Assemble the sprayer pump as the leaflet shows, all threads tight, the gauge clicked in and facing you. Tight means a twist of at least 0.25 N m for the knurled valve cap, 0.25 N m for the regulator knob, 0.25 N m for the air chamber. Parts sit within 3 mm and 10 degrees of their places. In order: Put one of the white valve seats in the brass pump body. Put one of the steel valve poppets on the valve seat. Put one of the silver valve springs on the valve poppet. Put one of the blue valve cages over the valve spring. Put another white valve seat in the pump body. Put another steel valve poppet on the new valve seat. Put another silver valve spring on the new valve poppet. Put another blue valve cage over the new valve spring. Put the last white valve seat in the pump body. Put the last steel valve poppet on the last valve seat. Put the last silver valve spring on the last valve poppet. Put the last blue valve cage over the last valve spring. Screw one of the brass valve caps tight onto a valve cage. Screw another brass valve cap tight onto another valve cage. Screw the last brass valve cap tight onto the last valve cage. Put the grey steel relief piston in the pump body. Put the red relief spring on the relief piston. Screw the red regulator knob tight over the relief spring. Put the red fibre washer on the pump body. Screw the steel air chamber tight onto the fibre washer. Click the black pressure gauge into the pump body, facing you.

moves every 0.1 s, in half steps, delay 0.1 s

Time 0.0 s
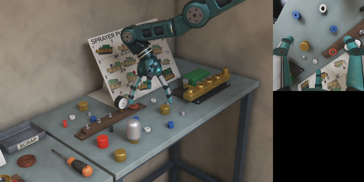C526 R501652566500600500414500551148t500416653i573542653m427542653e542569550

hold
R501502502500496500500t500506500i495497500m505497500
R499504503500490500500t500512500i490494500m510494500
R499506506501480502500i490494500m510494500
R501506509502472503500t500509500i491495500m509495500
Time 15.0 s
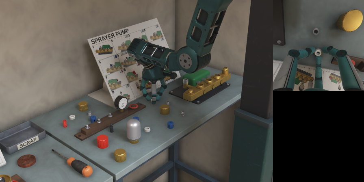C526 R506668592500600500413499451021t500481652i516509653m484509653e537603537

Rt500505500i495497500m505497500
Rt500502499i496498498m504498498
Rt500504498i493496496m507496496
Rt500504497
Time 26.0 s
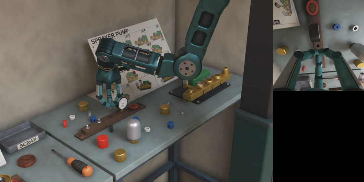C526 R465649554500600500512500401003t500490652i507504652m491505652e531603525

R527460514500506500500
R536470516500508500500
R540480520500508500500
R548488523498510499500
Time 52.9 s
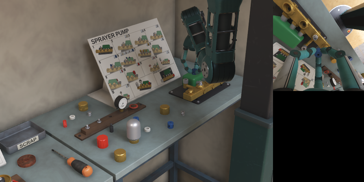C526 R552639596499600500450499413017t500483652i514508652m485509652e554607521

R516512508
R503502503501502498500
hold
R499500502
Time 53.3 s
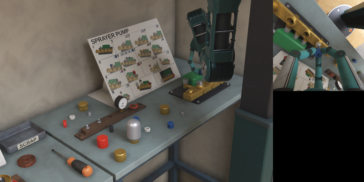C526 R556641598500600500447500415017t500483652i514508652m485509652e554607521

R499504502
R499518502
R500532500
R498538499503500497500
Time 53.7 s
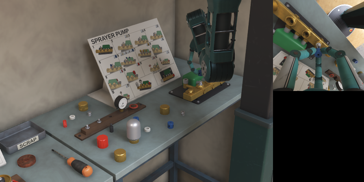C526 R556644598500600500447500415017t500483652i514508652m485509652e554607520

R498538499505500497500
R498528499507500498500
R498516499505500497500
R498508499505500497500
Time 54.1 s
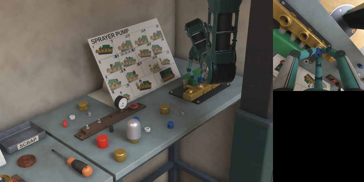C526 R555651598502600503447504416017t500483652i514508652m485509652e554607517

R500506500505500497500i488493493m513492492
R501506498
R500506497502500501500
R501504498500498510500
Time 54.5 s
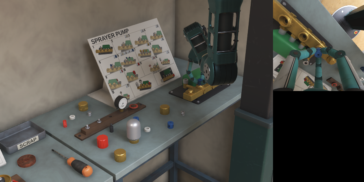C526 R555652598504600506447507416016t500483652i514508652m485509652e555607515

R504502501497498516500m512492493
R505502504490500512500
R503500505485500506500
R498502506487500497500
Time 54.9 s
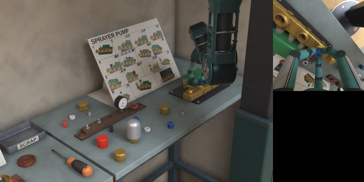C526 R556652598495600501447498415016t500483652i514508652m485509651e554607518

R496502505490500490500
R494500501499500486500
R494500498504500488500
R497500497509500495500
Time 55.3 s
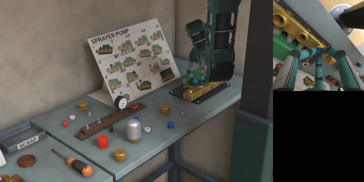C526 R555653598503600497447499415016t500483652i514508652m485509651e554607520

R500502497512500502500
R501500498505500507500
R502500501498500506500
R500500503496500505500
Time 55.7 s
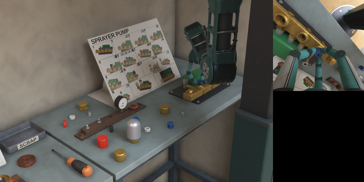C526 R555653598501600501447502415016t500483652i514508652m485509651e554607518

Ri488492494m512492494
hold
R500500500
Rt500507496i491494495m509494495
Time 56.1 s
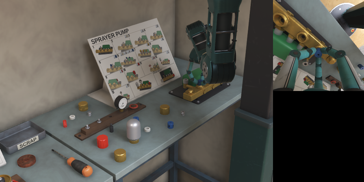C526 R555653598500600500447500415017t500483652i514508652m485509652e554607518

Rt500503499i497498499m503498499
Rt500499500i501500500m499500500
Rt500499500i501501500
Rt500498500i502501500m499501500
Rt500498500m498501500
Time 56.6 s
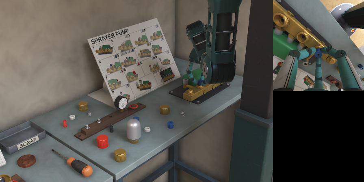C526 R555653598500600500447500415021t500481652i516509653m483510652e554607518

Rt500496500i503502500m497502500
Rt500497500
Ri504502500
Rt500498500
Rm499501500
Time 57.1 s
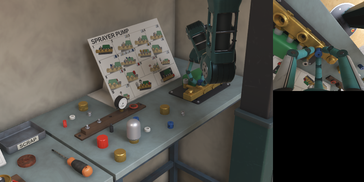C526 R555653598500600500447500415028t500478652i519511653m481511652e554607518

hold
hold
hold
R500482500
R498464499
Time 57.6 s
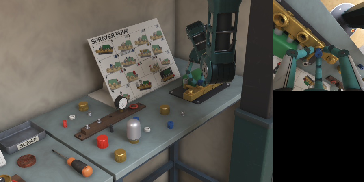C526 R555651598500600500447500415030t500476652i520512653m480512652e554607519

R488456496500496500500
R474458494498490499500
R453468488498484499500
R430478482500478500500
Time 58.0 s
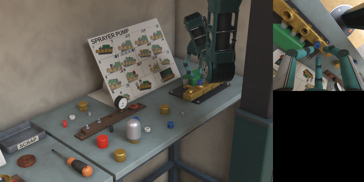C526 R550643596500600500453500412031t500476652i520512653m480512652e554607520

R409490475500470500500
R397496471499466502500
R395500471499464502500
R393500473499464502500
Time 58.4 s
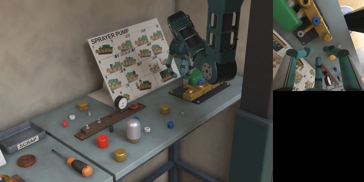C526 R529641591501600500476501403031t500476652i520512653m480512652e554607520

R392500471499464502500
R393502470499462502500
R393502470499462502500
R392500471499464502500
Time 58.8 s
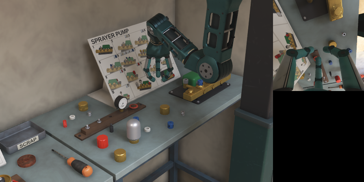C526 R505641584501600500504500400031t500476652i520512653m480512652e550607524

R392500471497464503500
R392500471497464503500
R392500471500464503500
R392500471500464503500
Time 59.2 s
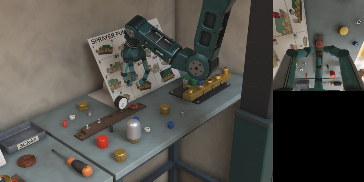C526 R481641578501600500530500405031t500476652i520512653m480512652e540605529

R392500471499464502500
R392500471499464502500
R392500471500464503500
R395500471500464503500
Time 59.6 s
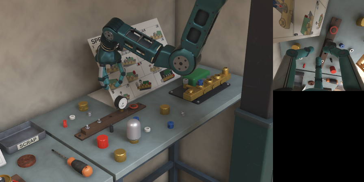C526 R458641572501600500555500417031t500476652i520512653m480512652e526601532

R397498471499464502500
R401500473499466502500
R417506479500472503500
R433512484500478503500
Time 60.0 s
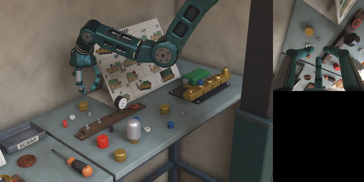C526 R437642566501600500574499433031t500476652i520512653m480512652e511594534

R446526487499482502500
R456538488499484502500
R471550492500488503500
R481556495500494503500
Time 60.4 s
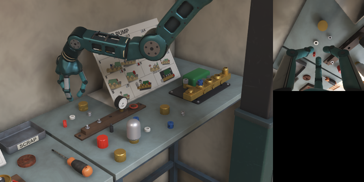C526 R427650563501600500582499442031t500476652i520512653m480512652e504589535

R491554498
R497542500
R502524501
hold
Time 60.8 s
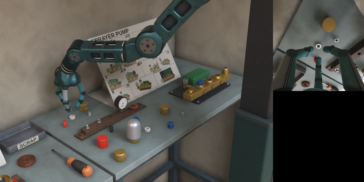C526 R425659563500600500582500443031t500476652i520512653m480512652e502588535

hold
R502516501
R502532501
R499538502
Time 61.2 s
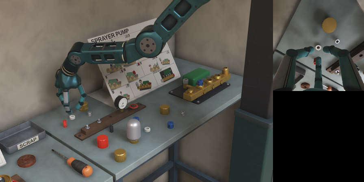C526 R426662563500600500582500443031t500476652i520512653m480512652e501587535

R499538502t500502501i497498500m502499500
R500530500t500504501i495497500m504498500
R500516500
Rt500506500i495497500m504498500
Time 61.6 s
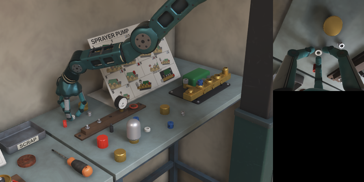C526 R425669563500600500582500443024t500480653i517510653m482510652e498584536

Rt500506500i495497500m504498500
R501502498t500506500i495497500m504498500
Rt500502499i497498499m502499499
Rt500505497i493496496m506497497
hold
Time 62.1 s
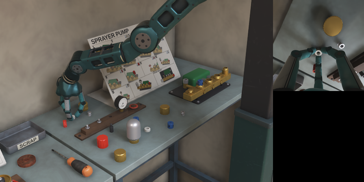C526 R426668563500600500582500443019t500483654i515509654m484509653e498584536

hold
hold
R500488500
R500468500
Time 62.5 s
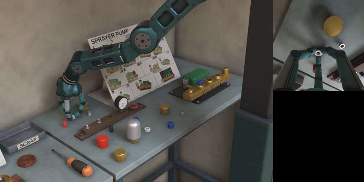C526 R426668563500600500582500443018t500483653i514508653m484509652e499585536

R500440500
R502420501
R504418501
R509426502
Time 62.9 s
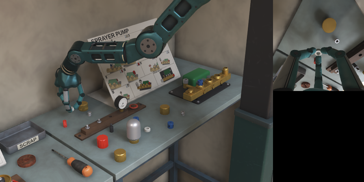C526 R426654563499600500582501443018t500483653i514508653m484509652e504589535

R516438505500506497500
R525448510500510497500
R536460513500512500500
R549470516500516500500
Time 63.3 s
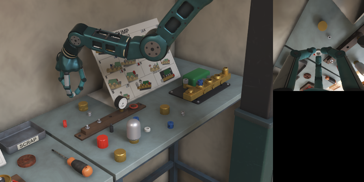C526 R430641564500600500579500439018t500483653i514508653m484509652e508592534

R563484520498520499500
R572492525498524499500
R585498528501530498500
R596500531501532498500
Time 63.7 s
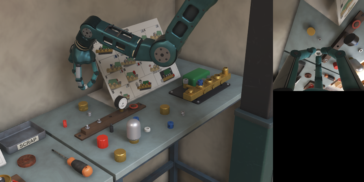C526 R444638569499600500568500427018t500483653i514508653m484509652e519598534

R599500534500534497500
R600500535500534497500
R602502534500534500500
R602502534500534500500
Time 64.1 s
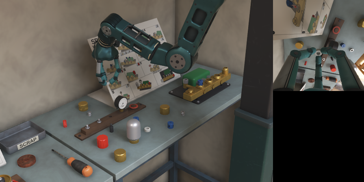C526 R466638576500600500547500412018t500483653i514508653m484509652e532603532

R599500534500534497500
R599500534500534497500
R600502532501532498500
R600500532501534498500i495498497
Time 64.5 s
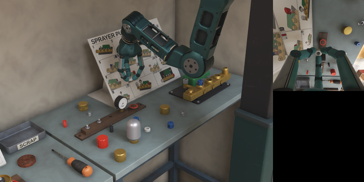C526 R489638584499600500523500403018t500483653i514508653m484509652e543606529

R599500534500534497500
R600500535500534497500
R600500532501534498500
R600500532501534498500
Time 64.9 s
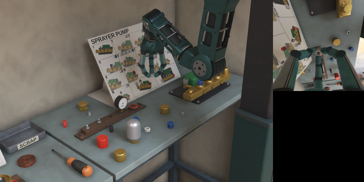C526 R511638591499600500497500400018t500483653i514508652m484509652e550606526

R599500534501532498500
R600500535501532498500
R600500535500534497500
R600500535500534497500
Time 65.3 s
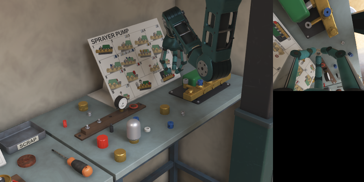C526 R533638598499600500472500404018t500483653i514508652m484509652e552607525

R600500535501534498500
R599502534501534498500
R594504533500532497500
R588506531500528497500i495498498m506496497
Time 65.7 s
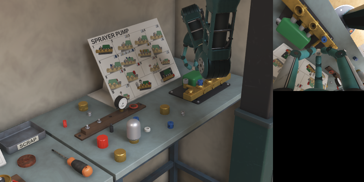C526 R555638605499600500448499414018t500483653i514508652m484509652e553606530

R564512523501520498500
R537516515501514498500
R515510507
hold
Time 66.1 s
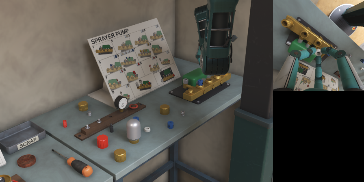C526 R567641609499600500437499423018t500483653i514508652m485509652e554606533

hold
hold
hold
R500512500503500497500
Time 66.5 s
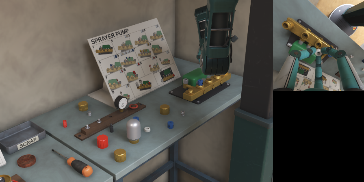C526 R567641609500600500437500423018t500483653i514508652m485509652e554606533

R500526500507500495500
R500540500508500493500
R498546499508500493500
R498538499507500495500
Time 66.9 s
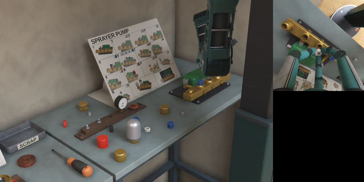C526 R567648609504600504437506423018t500483653i514508652m485509652e554606528

R500526500
R500514500
R500508500
R498504499
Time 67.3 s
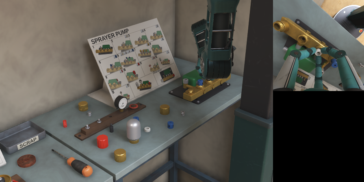C526 R567653609505600506437508423018t500483653i514508652m485509652e554606527

R498502496
hold
R497500497
R500502500496500505500
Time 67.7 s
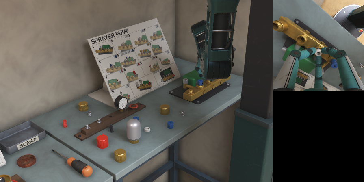C526 R567653609505600506437508423018t500483653i514508652m485509652e554607526

R502502501491500508500
R503502503489500507500
R502500504493500505500
R502500501497500503500
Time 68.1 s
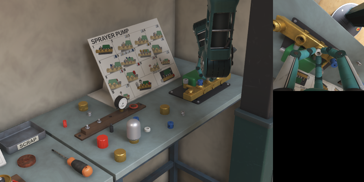C526 R567654609501600501437501423018t500483653i514508652m485509652e554606530

hold
hold
hold
Rt500502499i498499499m503498498
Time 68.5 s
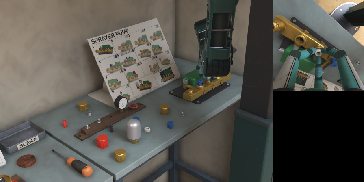C526 R567654609500600500437500423018t500483653i514508652m485509652e554606530

Rt500499500i499500500m501500500
Ri501500500m499500500
Rt500498500i502501500m499501500
Rt500498500i502501500m498501500
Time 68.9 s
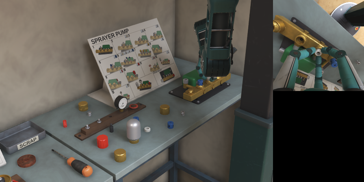C526 R567653609500600500437500423020t500481653i515509652m484510653e554606530

Rt500497500i503502500m497502500
Rt500497500
Rm499501500
hold
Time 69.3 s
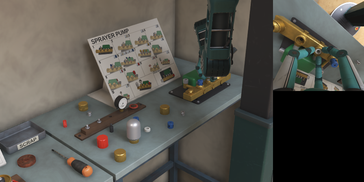C526 R567653609500600500437500423027t500478653i518511652m481511653e554606530

Ri501501500
R500490500
R497472500
R489460494t500502500i499500500m501499500
